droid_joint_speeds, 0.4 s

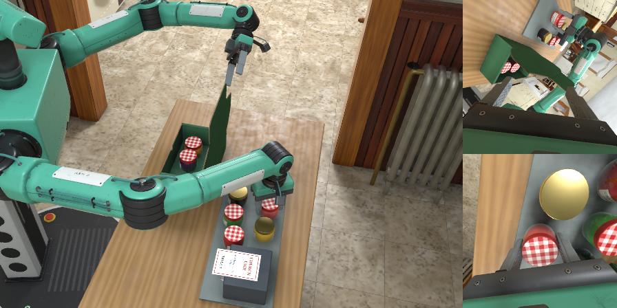R joints 101 26 -109 60 -74 82 -73, 762 -232 38, 0 0 -100, -97 -24 0, 57. L joints 95 38 -81 68 148 -83 41, 675 138 237, -24 -85 -47, 27 -53 80, 98. Torso joints 494. Base. Camera 568 -1121 1172, 6 70 -71, 100 -6 3

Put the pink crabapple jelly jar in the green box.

[0.15, 0.01, 0.06, -0.01, 0.05, 0.18, -0.01, 0.64, 0.00, 0.00, 0.00, 0.01, 0.00, 0.00, 0.00, 0.11, 0.000, 0.000, 0.000, 0.000]
